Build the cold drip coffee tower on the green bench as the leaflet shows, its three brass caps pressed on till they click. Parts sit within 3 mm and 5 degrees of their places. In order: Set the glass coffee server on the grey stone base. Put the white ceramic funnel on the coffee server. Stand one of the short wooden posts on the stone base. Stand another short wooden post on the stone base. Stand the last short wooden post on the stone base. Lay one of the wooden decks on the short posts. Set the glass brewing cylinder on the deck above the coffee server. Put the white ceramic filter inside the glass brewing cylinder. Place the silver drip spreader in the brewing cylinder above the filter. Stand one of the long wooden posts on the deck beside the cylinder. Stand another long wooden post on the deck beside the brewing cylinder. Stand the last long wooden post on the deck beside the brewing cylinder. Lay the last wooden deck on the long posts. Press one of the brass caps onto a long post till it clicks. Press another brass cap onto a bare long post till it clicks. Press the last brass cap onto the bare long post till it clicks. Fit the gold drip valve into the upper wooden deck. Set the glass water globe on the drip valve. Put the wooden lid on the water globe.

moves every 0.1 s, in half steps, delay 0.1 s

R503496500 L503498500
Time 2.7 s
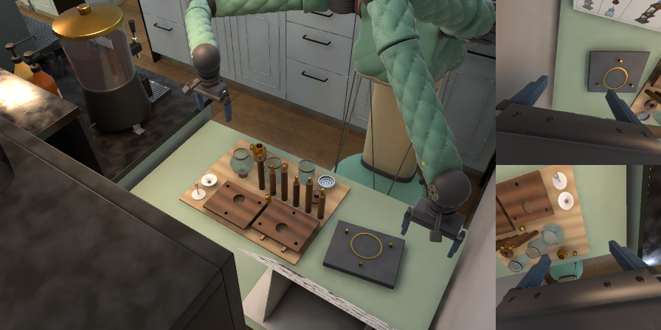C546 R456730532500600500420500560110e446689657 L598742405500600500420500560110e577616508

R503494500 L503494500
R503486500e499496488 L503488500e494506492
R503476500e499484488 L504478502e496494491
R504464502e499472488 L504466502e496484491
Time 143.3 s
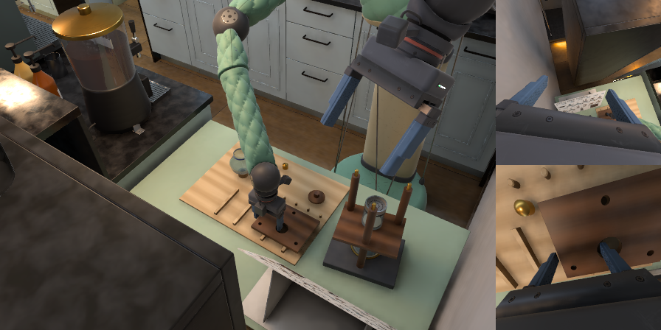C546 R497786459500600500581500441067e478665567 L527600351451581467451506587110e591555494

R503498500501500502490
R503498500500500500490
R501498502500500500490
hold
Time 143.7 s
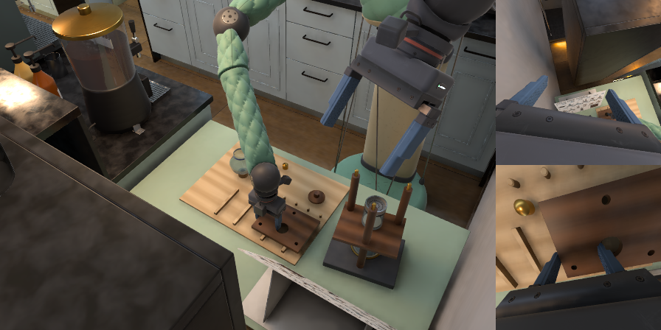C546 R497786459501600500580500441067e478665567 L527600351451581467451506587110e591555494

hold
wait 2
R504476502500496500500
R504456502500490500500
R502442499500478500500
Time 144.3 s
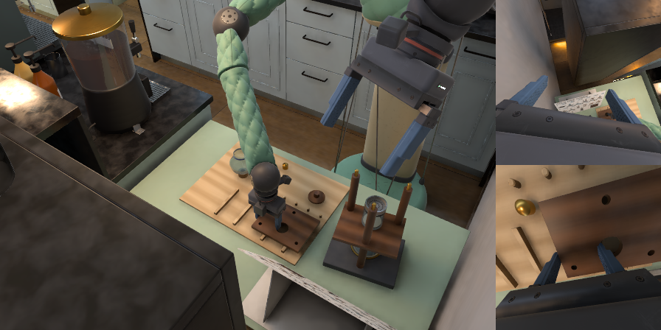C546 R497783459500600500582500443067e476663568 L527601351451581467451506587110e591555494

R503440500500468500500
R506438501500464500500
R507438500500462500500
R507438500500462500500
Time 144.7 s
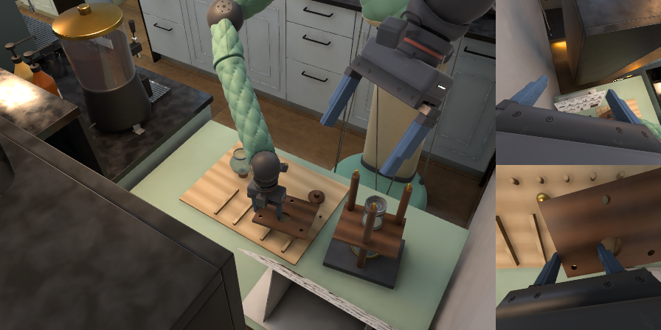C546 R497772459500600500593500463067e473656569 L527600351451581467451506587110e591554494

R508438497500462500500
R510440497502462499500
R512440496502462499500
R513440498500462500500
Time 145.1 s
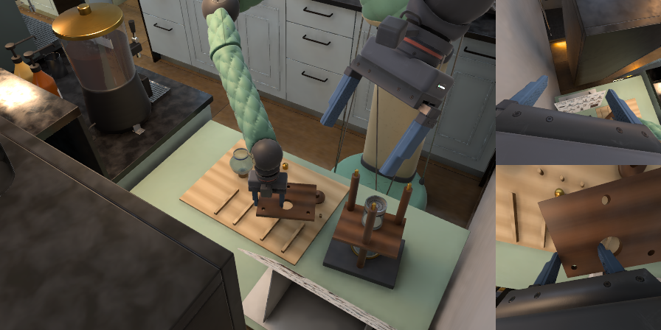C546 R498759458500600500600500491067e470648570 L527600351451581467451506587110e591555494

R515442497500462500500
R517440496500462500500e507480485
R519444496502464499500e510482480
R523440494500462500500e511480477
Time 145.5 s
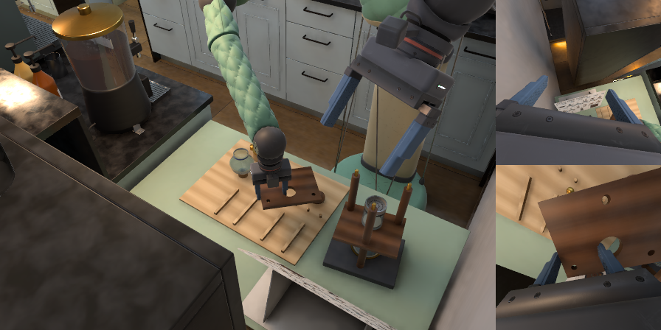C546 R501748457499600500598501520067e469641570 L527600351451581467451506587110e591554494

R523444494502462499500
R524444493502462499500
R526446491500462500500
R530448491500462500500
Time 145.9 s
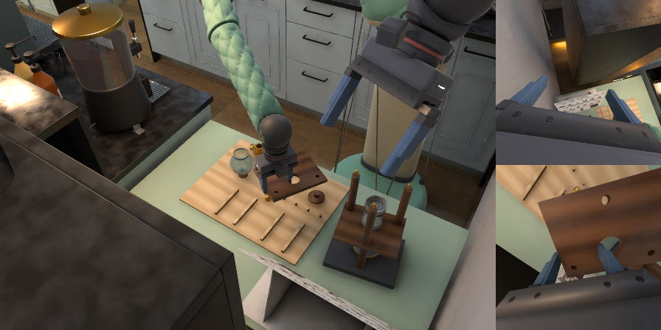C546 R506737455500600500589500547067e469635569 L527600351451581467451506587110e591555494

R533448491500464500500
R536450489502462499500
R536450489502462499500
R538454488500462500500
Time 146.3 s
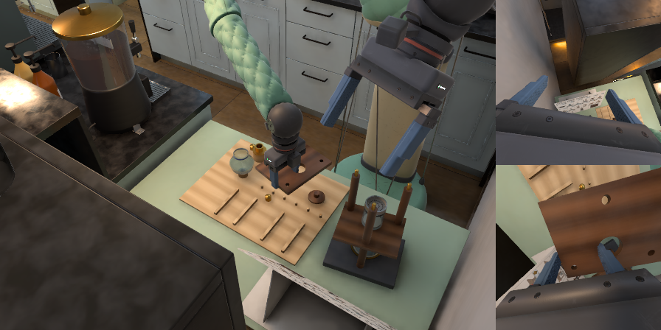C546 R512727453500600500572500569067e471630566 L527600351451581467451506587110e591555494

R540456486500462500500
R544460486502462499500
R546460485502462499500
R548462485500460500500
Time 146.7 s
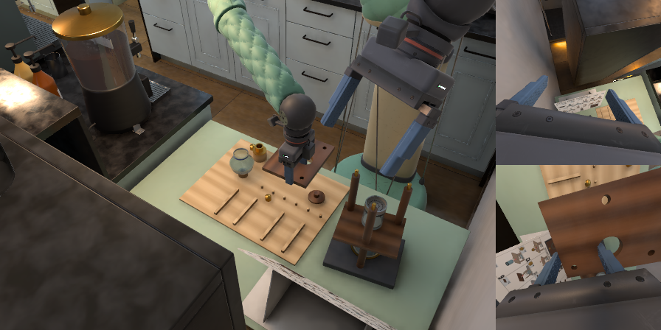C546 R520718450500600500550500587067e474627562 L527600351451581467451506587110e591555494

R547464486500462500500
R548468485500462500500e533496460
R550470484500462500500
R550472484500462500500
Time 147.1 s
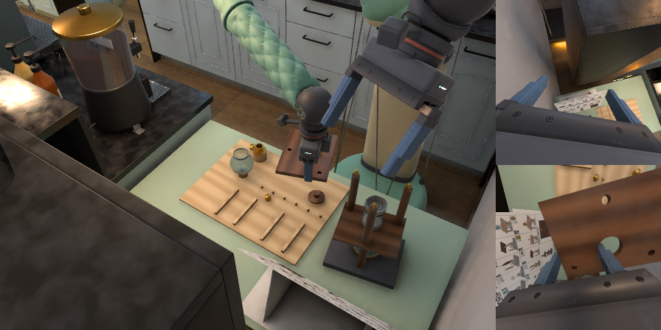C546 R530712446500600500523500597067e478623557 L527600351451581467451506587110e591554494

R552476483500462500500
R553478482500462500500
R552480483501462502500
R553480484501462502500
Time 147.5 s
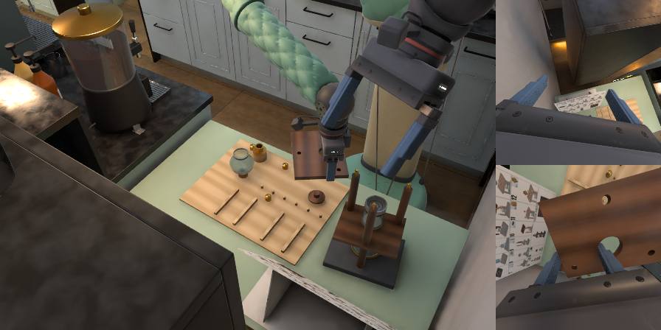C546 R540708442500600500498500600067e482622552 L527600351451581467451506587110e591554494

R553482484500462500500
R554484483500462500500
R554488483500462500500
R554488483500462500500
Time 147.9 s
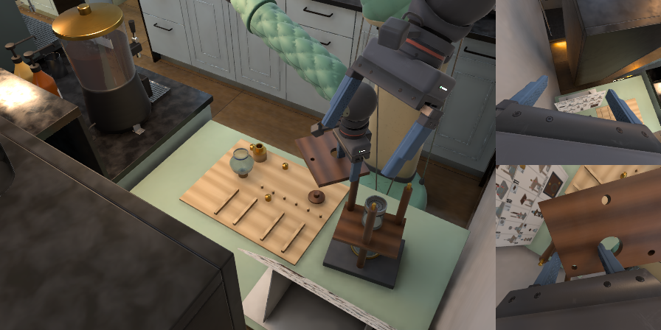C546 R552705438500600500467500594067e490622544 L528600351451581467451506587110e591554494

R554490483500462500500
R553490482500462500500
R553492482500462500500
R553494484500462500500
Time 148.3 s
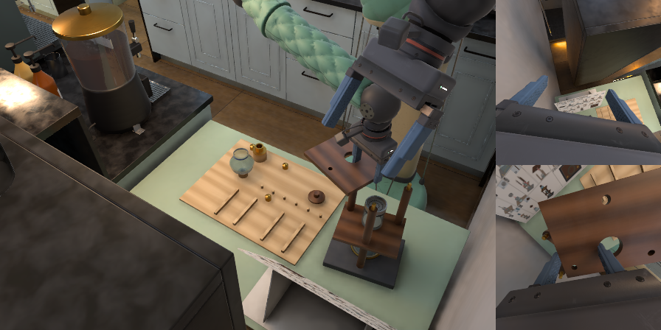C546 R562704434500600500445500583067e496622539 L528600351451581467451506587110e591554494

R551496486500462500500
R547496486498466501500
R543498489500470503500
R533498491501476502500
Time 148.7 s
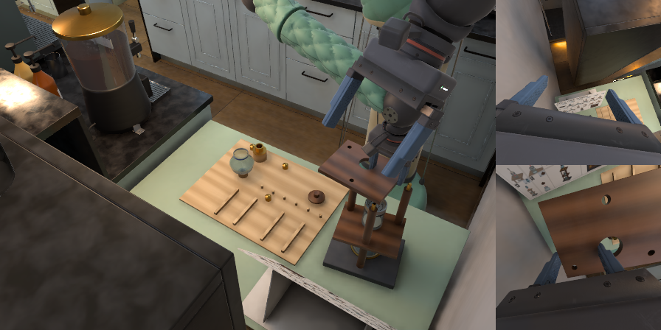C546 R574704429500600500422500563067e505624532 L528601351451581467451506587110e591554494

R527500493500478500500
R525502494500480500500
R524506495500482500500
R518508497500484500500
